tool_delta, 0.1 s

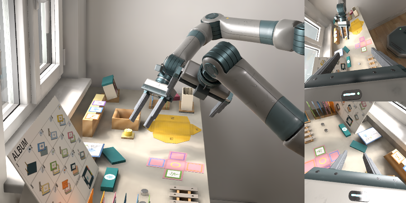R -8 665 1520, -47 72 -51, -74 0 68, 64. L 137 445 1177, -15 68 72, 92 36 -15, 128. Base. Camera 784, 2 36 93, 100 -6 0

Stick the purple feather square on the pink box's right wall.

R496572475483500518500 L500500500
